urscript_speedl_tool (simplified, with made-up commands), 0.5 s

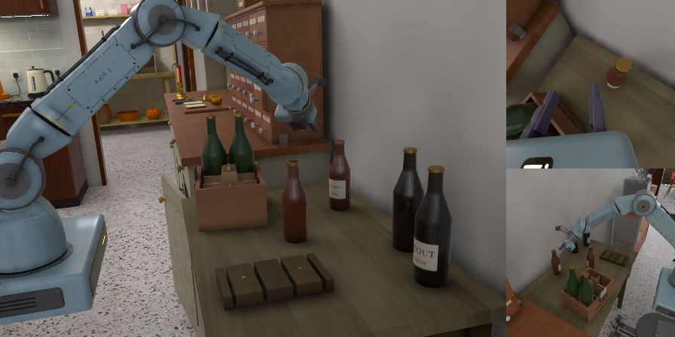R 147 230 1185, 39 68 62, 84 1 -54, 50. Base. Camera 467, -2 27 96, 100 6 0

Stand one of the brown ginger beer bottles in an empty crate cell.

speedl(in_tool([-0.014, 0.135, 0.055, -0.20, -0.10, 0.17]), a=5)
rq_move(79)
set_base([0.000, 0.000, 0.000])
